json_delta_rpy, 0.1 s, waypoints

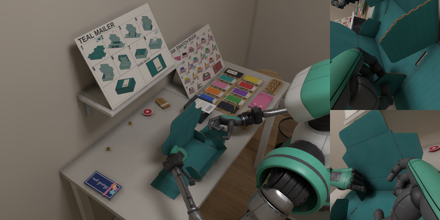R 428 -87 107, 5 93 -37, 96 6 26, 36, tips 15 12 112, 16 82 113, 6 44 74, -10 40 66, -21 39 60. L 519 108 29, 51 -9 -86, 4 100 -8, 0, tips 18 -37 105, 20 -52 106, 6 -46 61, -10 -42 56, -22 -42 51. Base. Camera -13 855 1112, 47 -60 -64, -80 -60 -1

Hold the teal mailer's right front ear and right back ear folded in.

{"right": {"position": {"x": 1.9, "y": 1.2, "z": -15.5}, "rotation": {"roll": 0.9, "pitch": 0.7, "yaw": -1.1}, "grip": 0.37, "thumb": {"thumb_x": 0.0, "thumb_y": -0.3, "thumb_z": -0.2}, "index": {"index_x": 0.1, "index_y": 0.0, "index_z": 0.0}, "middle": {"middle_x": 0.0, "middle_y": 0.0, "middle_z": 0.1}, "ring": {"ring_x": 0.1, "ring_y": 0.1, "ring_z": -0.9}, "little": {"little_x": 0.3, "little_y": 0.0, "little_z": 0.1}}, "left": {"position": {"x": 1.0, "y": 0.1, "z": -10.6}, "rotation": {"roll": 0.1, "pitch": 1.2, "yaw": -0.4}, "thumb": {"thumb_x": 2.0, "thumb_y": -11.6, "thumb_z": -5.0}, "index": {"index_x": 1.4, "index_y": 10.1, "index_z": -5.1}, "middle": {"middle_x": 0.0, "middle_y": 1.1, "middle_z": 0.9}, "ring": {"ring_x": -0.1, "ring_y": -0.2, "ring_z": -0.1}, "little": {"little_x": 0.3, "little_y": 0.0, "little_z": -0.1}}, "base": {"forward": 0.0, "left": 0.1, "turn_left": 0.0}}
